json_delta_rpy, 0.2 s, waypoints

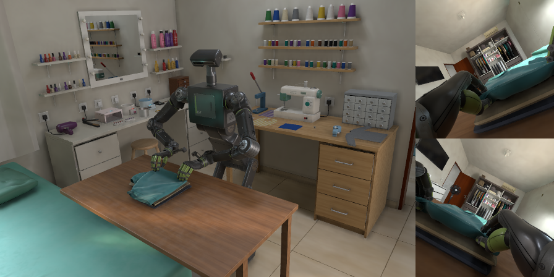R 436 -99 841, 69 26 -67, 69 4 72, 1, tips 22 37 124, 23 54 127, 1 50 127, -12 48 122, -28 49 110. L 442 84 840, 72 -18 -67, -68 -3 -73, 3, tips 17 -37 124, 20 -57 126, 1 -53 128, -13 -49 122, -28 -49 109. Base. Camera 1583 1249 1644, -72 -60 -34, -63 78 -5

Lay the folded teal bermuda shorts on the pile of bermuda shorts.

{"right": {"position": {"x": -5.4, "y": -0.8, "z": -4.9}, "rotation": {"roll": 0.0, "pitch": -0.7, "yaw": 0.0}, "grip": 0.00, "thumb": {"thumb_x": -3.2, "thumb_y": 29.4, "thumb_z": -13.1}, "index": {"index_x": -3.3, "index_y": -20.0, "index_z": -8.9}, "middle": {"middle_x": 3.1, "middle_y": -10.7, "middle_z": -5.8}, "ring": {"ring_x": -0.4, "ring_y": -0.6, "ring_z": -1.0}, "little": {"little_x": 0.1, "little_y": 0.4, "little_z": 0.0}}, "left": {"position": {"x": -7.6, "y": -0.1, "z": -5.9}, "rotation": {"roll": -0.3, "pitch": -0.2, "yaw": 0.0}, "grip": 0.00, "thumb": {"thumb_x": 1.0, "thumb_y": -28.0, "thumb_z": -12.0}, "index": {"index_x": 0.0, "index_y": 16.5, "index_z": -6.7}, "middle": {"middle_x": 4.0, "middle_y": 13.1, "middle_z": -6.9}, "ring": {"ring_x": 0.5, "ring_y": 0.8, "ring_z": -0.1}, "little": {"little_x": 0.1, "little_y": 0.0, "little_z": 0.0}}, "base": {"forward": 0.0, "left": 0.1, "turn_left": 0.0}}
